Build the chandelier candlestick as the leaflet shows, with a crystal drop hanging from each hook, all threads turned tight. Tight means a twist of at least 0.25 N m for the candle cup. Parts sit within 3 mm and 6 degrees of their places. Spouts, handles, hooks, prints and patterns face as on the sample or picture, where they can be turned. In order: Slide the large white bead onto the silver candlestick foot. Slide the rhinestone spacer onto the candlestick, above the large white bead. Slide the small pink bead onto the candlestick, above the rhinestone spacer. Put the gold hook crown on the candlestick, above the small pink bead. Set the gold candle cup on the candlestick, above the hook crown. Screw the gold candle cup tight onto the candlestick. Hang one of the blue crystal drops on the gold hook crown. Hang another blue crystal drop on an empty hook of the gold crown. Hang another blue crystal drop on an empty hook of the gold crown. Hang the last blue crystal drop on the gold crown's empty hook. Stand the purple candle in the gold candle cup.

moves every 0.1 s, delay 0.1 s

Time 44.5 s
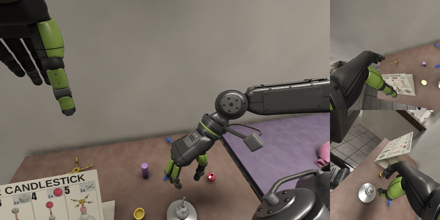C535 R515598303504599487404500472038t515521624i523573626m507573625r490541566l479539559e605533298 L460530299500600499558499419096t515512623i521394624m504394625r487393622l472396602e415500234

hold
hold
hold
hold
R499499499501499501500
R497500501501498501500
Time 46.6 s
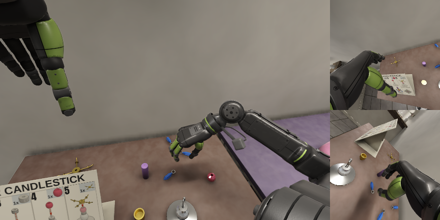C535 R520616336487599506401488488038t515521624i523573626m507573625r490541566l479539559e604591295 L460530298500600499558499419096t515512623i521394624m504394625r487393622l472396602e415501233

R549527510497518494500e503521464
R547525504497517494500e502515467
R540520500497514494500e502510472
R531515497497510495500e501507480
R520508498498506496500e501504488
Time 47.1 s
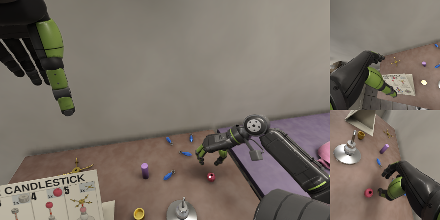C535 R545629340497600501402497519038t515521624i523573626m507573625r490541566l479539559e605602276 L460530299500600499558499419096t515512623i521394624m504394625r487393622l472396602e414501234

R508503498499503498500
R501500499
hold
hold
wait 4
R499498499
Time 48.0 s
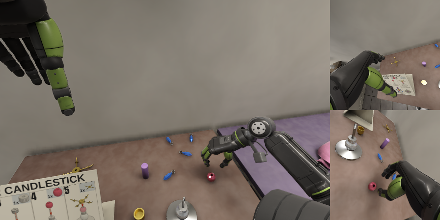C535 R548631339500600500403500523038t515521624i523573626m507573625r490541566l479539559e605603273 L460530299500600499558499419096t515512623i521394624m504394625r487393622l472396602e414501234

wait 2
R499501499t500498500i500502500m500502500
R499509498t500495500i500505500m500505500
R500518498
R500522499
R500521499
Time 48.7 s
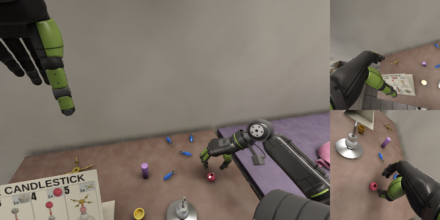C535 R548634339500600500403500523043t515518624i523576626m507576625r490541566l479539559e605604272 L460530299500600499558499419096t515512623i521394624m504394625r487393622l472396602e415501234

R499512499
hold
hold
hold
R501501498
R502505498
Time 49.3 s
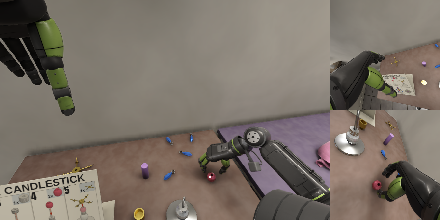C535 R548641339500600500403500523047t515516624i523578626m507578625r490541566l479539559e604606270 L460530299500600499558499419096t515512623i521394624m504394625r487393622l472396602e415501234

R501510498
R501513498
R500513498
R500513498
R500511499
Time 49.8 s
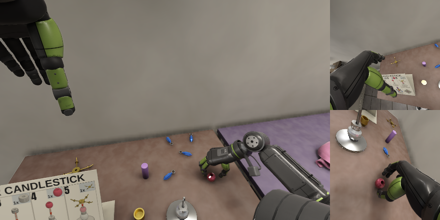C535 R549647339500600500403500523047t515516624i523578626m507578625r490541566l479539559e603608269 L460530299500600499558499419096t515512623i521394624m504394625r487393622l472396602e414501234

R500507499
R499503499
hold
hold
hold
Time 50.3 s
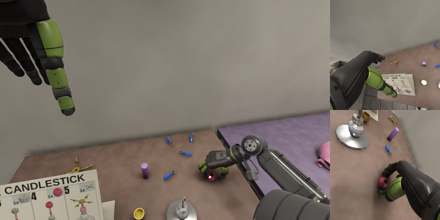C535 R549651338500600500403500523047t515516624i523578626m507578625r490541566l479539559e602609268 L460530299500600499558499419096t515512623i521394624m504394625r487393622l472396602e415501234

Rt500505500i500495500m500495500
hold
Rt500505500i500495500m500495500
Rt500504500i500494500m500495500
Rt500503500i500494500m500495500
Rt500503500i500494500m500495500
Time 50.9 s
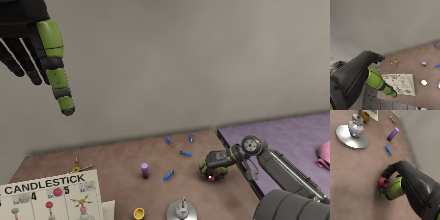C535 R549650338500600500403500523034t515522624i523571626m507571625r490541566l479539559e602609268 L460530299500600499558499419096t515512623i521394624m504394625r487393622l472396602e415501234

Rt500503500i500494500m500495500
Rt500499500i500494500m500495500
Rt500503499i500497499m500499499
Rt501512498i499495498m499497498r500500498l500500498
Rt502521495i499494497m499495497r500500497l501500497
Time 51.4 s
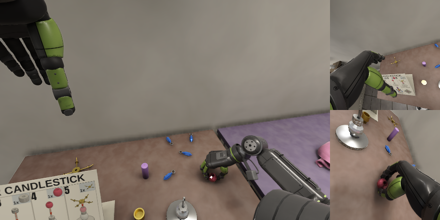C535 R549650338500600500403500523030t515521624i524565626m507567625r490541566l479539559e602609268 L460530299500600499558499419096t515512623i521394624m504394625r487393622l472396602e415501234

Rt502521495i499492498m499493498
R500493499i499490497m500491497r500500497l501501497
R500483499i499489497r500500497
R496472496500497500500l500500498
R488463491500493500500t501519495i498489497r500500497l500500498
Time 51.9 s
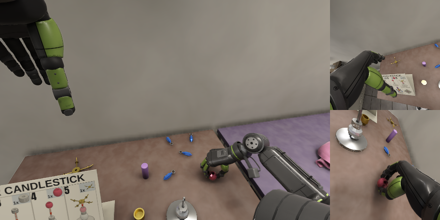C535 R549647338500600500403500523027t516525624i524566625m506567625r490541562l479540555e603608268 L460530299500600499558499419096t515512623i521394624m504394625r487393622l472396602e415501234

R481462486500488500500
R475468482500485500500r500501497l500501498
R472474480500483500500
R471479479500482500500
R471481479500481500500t502519495r500501498l500501499
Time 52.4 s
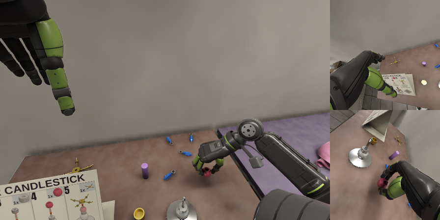C535 R537630330500600500400500498027t515524624i524565625m506567625r490541558l479540552e605602276 L460530299500600499558499419096t515512623i521394624m504394625r487393622l472396602e415501234

R471482479500481500500
R471482478500482500500
R471482478500482501500e497480531
R471482479500482501500
R471482479500482501500
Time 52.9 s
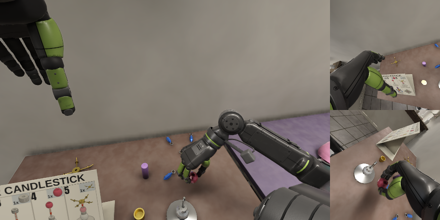C535 R522621319500600500407501464027t515524624i524565625m506567625r490542556l478541552e604594291 L460530299500600499558499419096t515512623i521394624m504394625r487393622l472396602e415500234

R472483480500483501500
R476485482500485501500
R482488486500489500500e483498521
R490493492500494500500e488508510
R496497497
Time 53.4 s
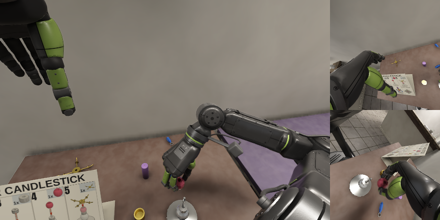C535 R511614310501600500419501441027t515524624i524565625m506567625r490542556l478541552e598583308 L460530298500600499558499419096t515512623i521394624m504394625r487393622l472396602e415501234

hold
hold
R503500493500500501500
R507502487
R510502484
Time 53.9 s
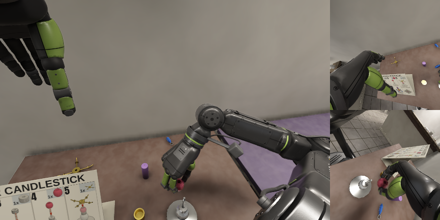C535 R511614309500600500420500440027t515524624i524565625m506567625r490542556l478541552e598583308 L460530298500600499558499419096t515512623i521394624m504394625r487393622l472396602e415500233

R510502485500501500500
R507503489
R504503493
R501503496
R500504498
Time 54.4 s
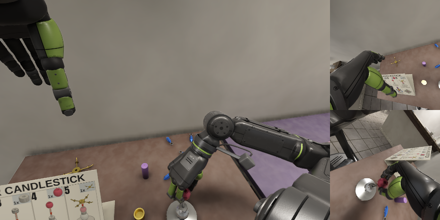C535 R515616303500600500419500441027t515524624i524565625m506567625r490542556l478541552e602583303 L460530299500600499558499419096t515512623i521394624m504394625r487393622l472396602e415501234

R499506498
R499506498
R500503499
R500500499
hold
